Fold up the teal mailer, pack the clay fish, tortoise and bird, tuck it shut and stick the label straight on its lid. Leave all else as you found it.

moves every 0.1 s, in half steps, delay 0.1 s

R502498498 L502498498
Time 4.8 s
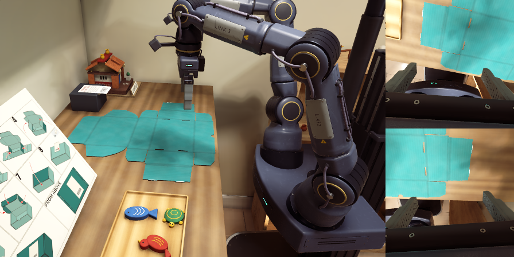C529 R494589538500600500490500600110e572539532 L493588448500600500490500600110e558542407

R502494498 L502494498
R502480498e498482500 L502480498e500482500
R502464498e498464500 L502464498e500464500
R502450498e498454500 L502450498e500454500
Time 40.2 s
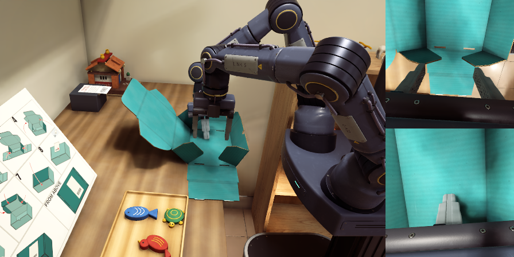C529 R513640482514595472401515501000e561532485 L512614441500600500600500495096e558540379

hold
L502498500
hold
L502500500500500500505
L503510503498498500500
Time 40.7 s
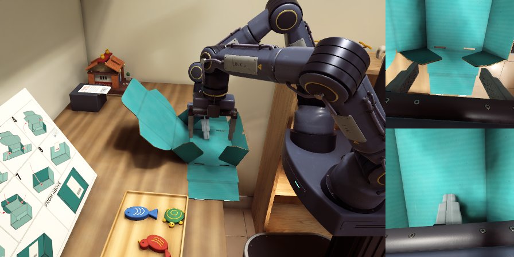C529 R513640482514595472401515501000e561532485 L512614441500600500600500496109e558540379

L503518505498496500500
R502510498 L503522505500496502500
R505506495 L503522503500496502500
R509494488 L504518501
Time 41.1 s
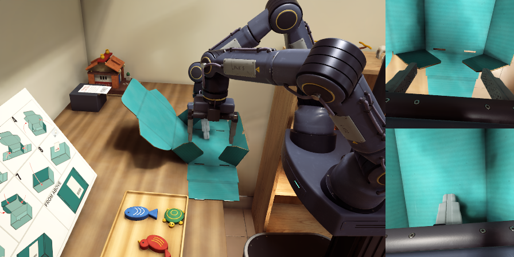C529 R513639482514595473401515501000e561532485 L512619442500600499600500498109e557541380

R519480480 L504512501500500500491
R529472490 L509514498
R535472510e533478509 L513516499501500496480
R537480529e527480516 L515518499
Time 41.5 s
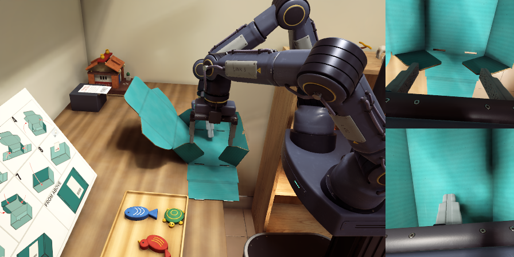C529 R518635480514595473401515501000e567528485 L513620442498600500600502499089e557540380

R534488542500502500500e522484523 L515518499501500496484
R525496553500510498500e513488525 L513522499
R522498558503520497500e507492524 L510520500499500496480
R518498557505534495500e507494516 L510524500
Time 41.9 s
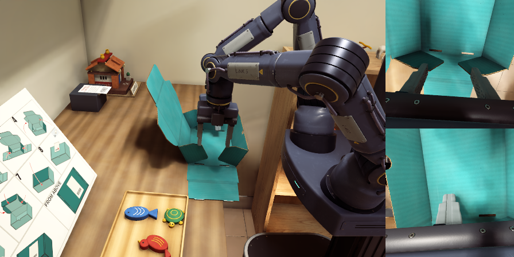C529 R523633491513595472402516508000e571525490 L515622442499600500600501499057e557541380

R516498557505546495500e508496510 L508524500500500498480
R512500556508554493500 L508526500
R510500557508556493500 L504524499500500500486
R508498559508556493500 L506524499
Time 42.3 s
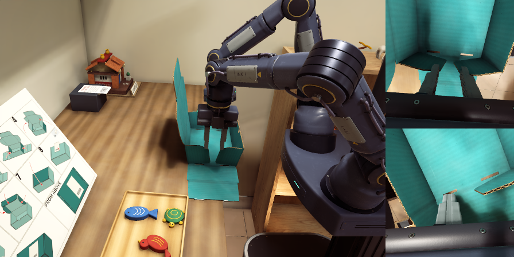C529 R526633501508596472410519540000e572524492 L515624442500600500600500499027e557541380

R508498559508554492500e493504496 L505518503500500500504
R508500559508554492500e488506491 L506518511500500498500
R508500559508554493500e485508493 L505520522500500498509
R506500557508552493500 L506524528
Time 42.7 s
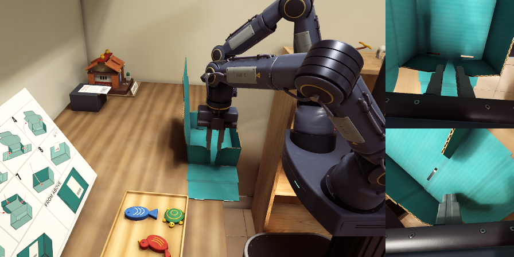C529 R527633516502597476439520577000e571524492 L515624444499600499600501499027e556542381

R504500548507544495500 L508532528501500496507
R504500529505528497500 L507532524
R503500513502514498500 L508534520498500498500
L508532510
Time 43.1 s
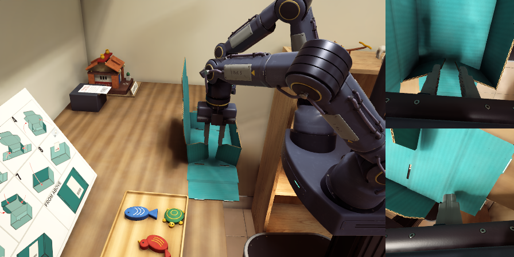C529 R528634523499598479459519589000e569525492 L515625451499600500600501499031e553543386

hold
R502496498
hold
hold
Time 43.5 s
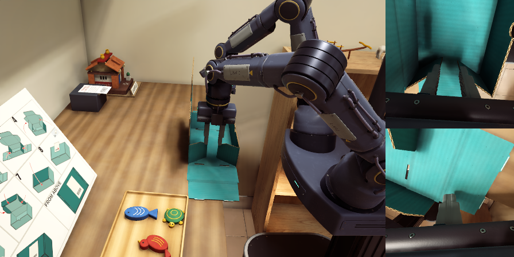C529 R528633523499598479459519589000e569525491 L515626452498600501600502499032e552543387

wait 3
R501500496
hold
hold
R500498498
hold
R504498499
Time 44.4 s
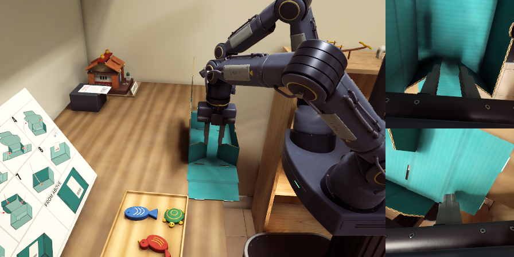C529 R528634523499598479459519589000e569525491 L515626452498600501600502499032e552543386

R517498498500508498500
R535498498501516496500 L507520487
R557500494499526494500e524492485
R569502486500534492500e528492473
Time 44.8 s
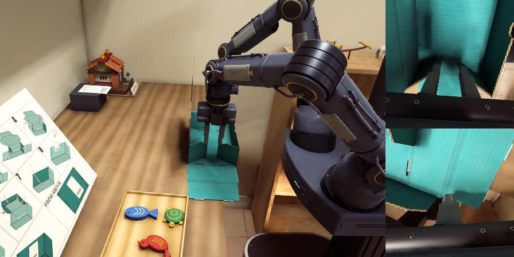C529 R535634523499598479470520593000e572524490 L515626452498600501600502499032e552543386

R553504463500538492500e526496457
R531506443500540492500
R510506443500532492500
R497504456501522494500
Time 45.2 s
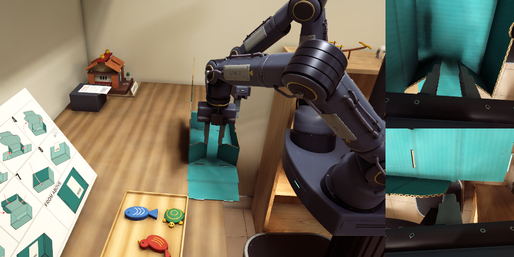C529 R542635513499598479496521598000e577524480 L515626452499600501600501499032e552543386

R485500474501512496500
R472498490
R454498494
R439498487e468522487
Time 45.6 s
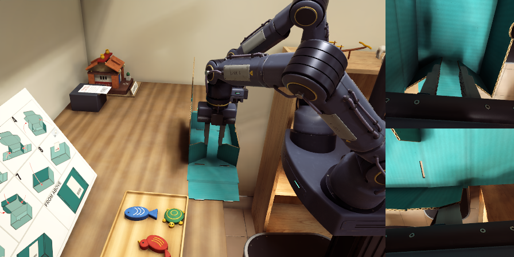C529 R536635510500598480502520598000e574527477 L515626452498600501600502499032e552543386

R439498470504498501500e476526468
R448500456508498502500e490524453
R465504443512500501500
R481508436512500501500
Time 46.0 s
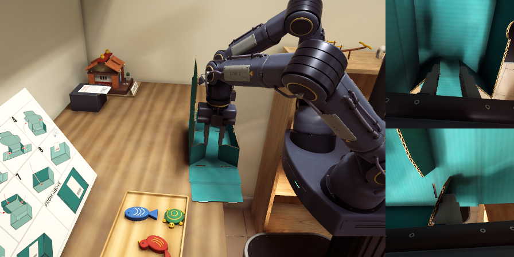C529 R525636502500599485502515599000e572532468 L515627452498600500600502499033e552543386

R502508433512500501500
R520506437510500500500
R527504451508500500500e545510455
R523498468e533506470
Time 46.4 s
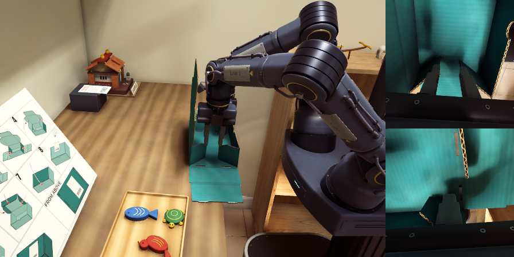C529 R527637489500600493501507600000e580535456 L515627452498600500600502499033e552543386

R497478485e517500489
R475452494500500502500e510494502
R469414503497500505500e523480515
R480386516496500509540e541466529
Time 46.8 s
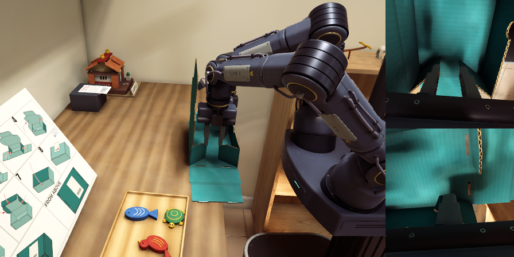C529 R525630487499600493501507600000e583534455 L515627452498600500600502499033e552543386

R501392551493500513540e544454551
R516416585493500515540e536452567
R523448593493500513540e525460565
R519472574495500511540e514474550
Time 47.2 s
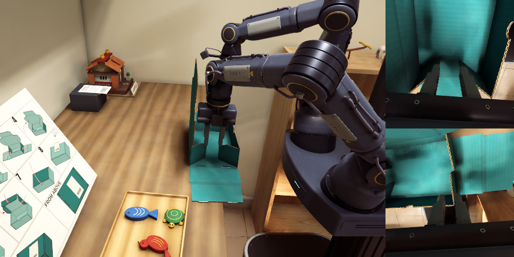C529 R525609502489599487500513599029e593524468 L515627452498600500600502499033e552543386

R511488543499500506540
R507496516500500502528
hold
hold
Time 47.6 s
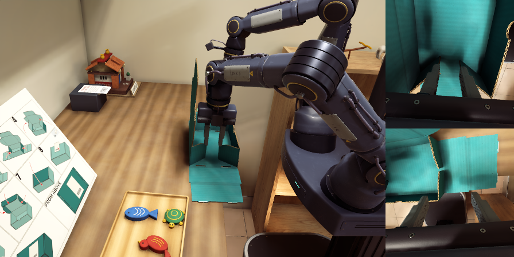C529 R527607508486598486500514599072e594522472 L515627452498600500600502499033e552543386

hold
R502502500
R503506505498500498500
R504514509495500497500e479500512
R505522513490502498500e469500518
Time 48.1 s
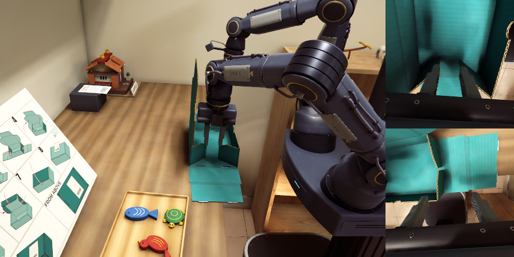C529 R527609509487598484500516599072e592522474 L515627452498600500600502499033e552543386

R508530518486504497500e464500525
R511534523484504497500e459500536
R512538527482506498500e455500545
R514540530480508500500e454502551
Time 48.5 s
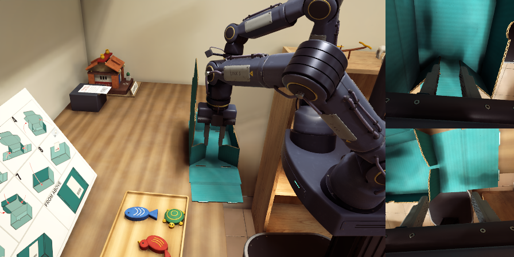C529 R529615513489596475503525597072e586522478 L515627452498600500600502499033e552543386

R517540532477510501500e455504558
R519538535477510503500e457504564
R519536535478512507500e462504570
R519534535479514510500e470506571
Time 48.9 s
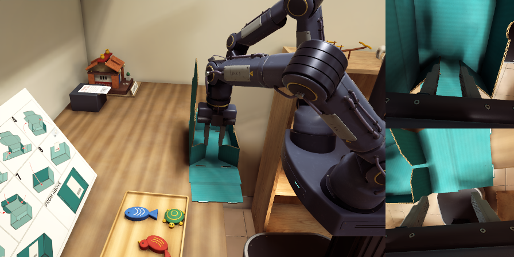C529 R532625521484590459510543590072e574522494 L515627452498600500600502499033e552543386

R520532537481516512500e475508574
R520526539484518515500e485508570
R520520539486518515500e491506568
R520516537488518516500e496506565
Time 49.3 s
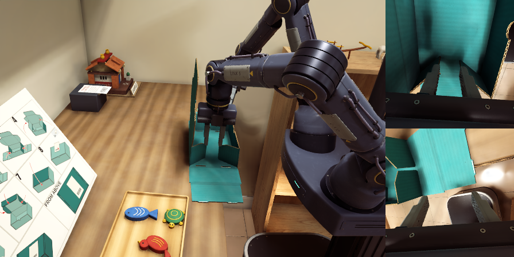C529 R536630529471582451515554582072e571524506 L515627452498600500600502499033e552543386

R517512534492518517500
R517508532495516515500
R516506530497514512500
R514504528500514510500
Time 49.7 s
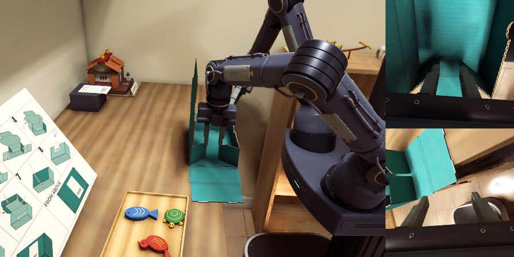C529 R539633537455575451519562576072e571525521 L515627452498600500600502499033e552543386

R512502521500512510500e512502529
R509502514500508508500e511502523
R506500510e507500514
R503498503500502500500e503500505
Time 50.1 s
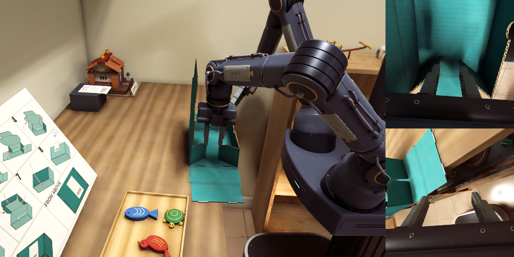C529 R541634541448572454520563575072e573526526 L515627452498600500600502499033e552543386

hold
hold
R500500498
R498506498
R493514494502496500500e464518496
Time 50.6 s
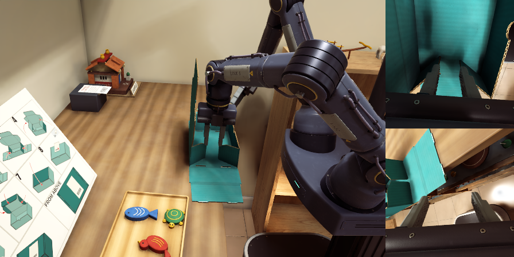C529 R541634541448572454521563575072e572526526 L515627452498600500600502499033e552543386

R489524494502494500500e440532493
R489530494500494500500e434540494
R493526496e451534499
R497514497e473520500
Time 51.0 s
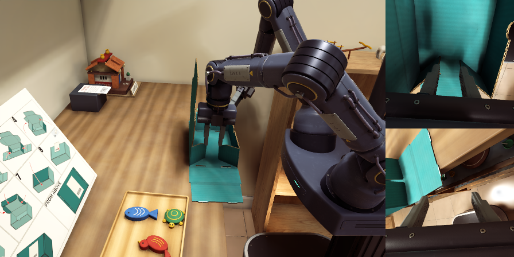C529 R539640540450572452518563576072e561533525 L515627452498600500600502499033e552543386

hold
hold
R503500497
R501508496502500502500
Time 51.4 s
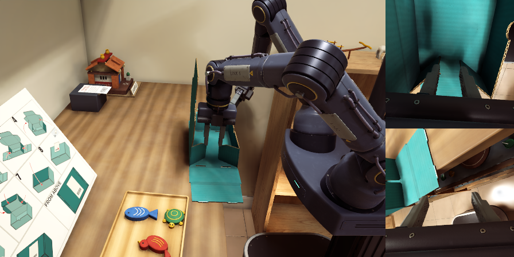C529 R538641540450572452518563576072e560534525 L515627452498600500600502499033e552543386

R499520496501502504500
R499536496500504508500
R499546494500506510500
R497548493500506510500
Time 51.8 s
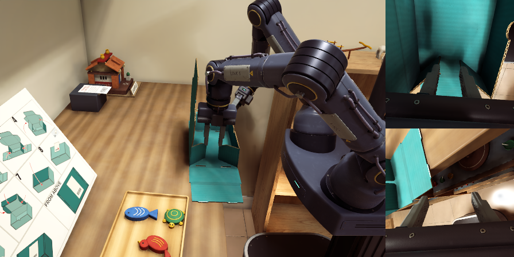C529 R538648539445569454517564575072e555540530 L515627452498600500600502499033e552543386

R495548493500506508500e463552529
R487538493501504506500
R479524493501504506500
R479502495
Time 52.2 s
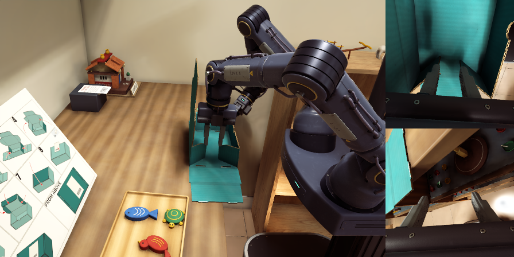C529 R536656538440566455516565575072e550547534 L515627452498600500600502499033e552543386

R485482495
R491458494
R498440491
R501426484e558430458
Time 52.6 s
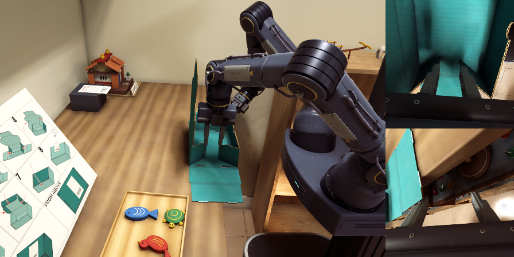C529 R532651538439566456516564575071e552544532 L515627452498600500600502499033e552543386

R500418473500498500500e575422449
R498418463502496498500e591422448 L506518493
R498424454502494498500e606426454
R497436450503490497500e617440470
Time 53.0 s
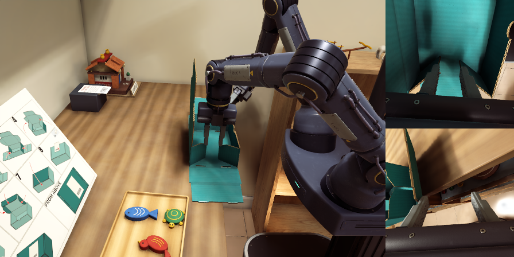C529 R532632531440567455514563576071e573524520 L515626451498600500600502499034e552543386

R495446450506486493500e626454493
R493454447508480492500e621468508
R492460445509476488500e577482496
R491466439509472486500e527488463
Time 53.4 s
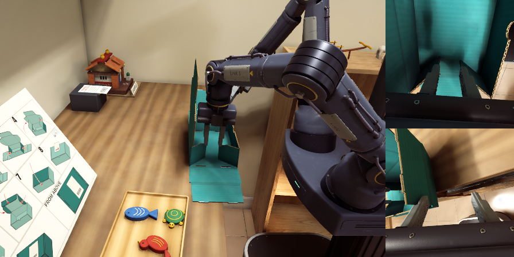C529 R531623520452573451508559580071e596517519 L515627452498600500600502499033e552543386

R490474432508472483500
R493482429506472481500
R496494434505474479500
R499504438503478476500
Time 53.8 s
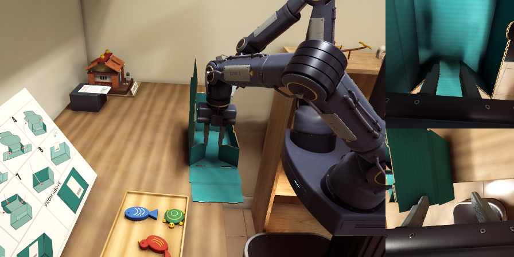C529 R529619506473581448499554584071e591516506 L515627452498600500600502499033e552543387

R499512449503482476500
R501518451508484475500e450518438
R501524459516486475500e454522429
R503524468521488478497e465522425
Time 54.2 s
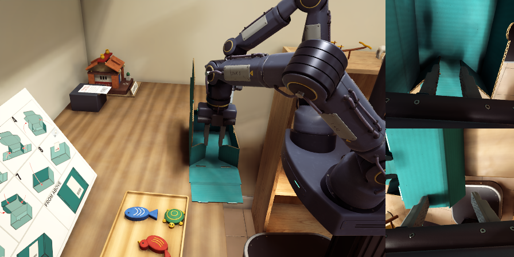C529 R529623497495587451498548587071e581520493 L515627452498600500600502499033e552543386

R501522476527492481500
R502522482532494483495
R503524488534494483500
R502526492534494485500
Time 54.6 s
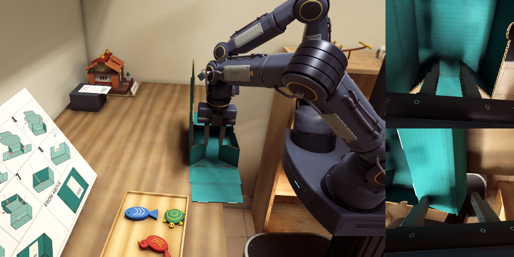C529 R529627493510595471498529596066e578525477 L515626451498600500600502499033e552543386

R503528497534496485496
R502530498534496483487
R504528501529498482500
R503524507522500484487e473544453
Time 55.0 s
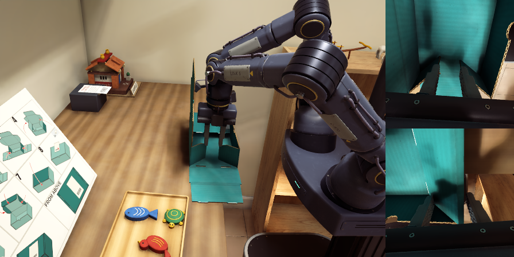C529 R530633493522597494498507600054e574533463 L515626451498600500600502499033e552543386

R504518509513500487500
R505512507508498490482
R504506511504500491500
R503502505499500494479
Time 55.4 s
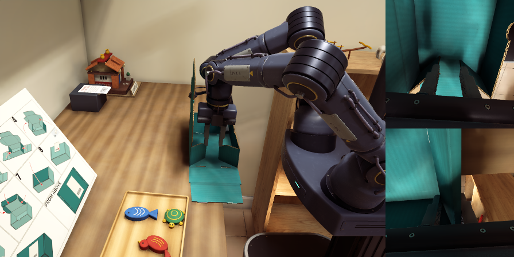C529 R530635495530595501498499600024e569538460 L515626451498600500600502499034e552543386

R503498507499498494500
R502498502499498496494
R501498504501498496500
hold
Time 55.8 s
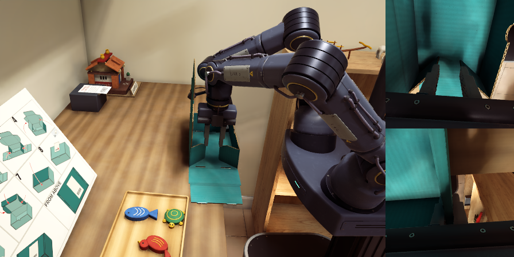C529 R530635496532595501498500600009e568539461 L516627451499600500600501499034e552543386

hold
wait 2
R501498504500500490509
R501500504500500482500
R502506502501500476500
